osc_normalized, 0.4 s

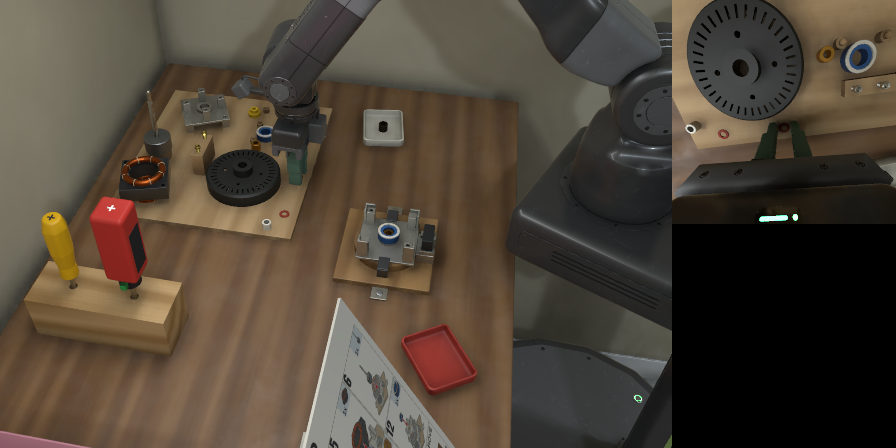R 519 166 821, 0 0 -100, 38 -92 0, 19. Camera -86 896 1633, 42 -58 -70, -81 -59 1

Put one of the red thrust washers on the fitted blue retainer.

[0.000, 0.000, 0.000, 0.000, 0.000, 0.000, 0.76]
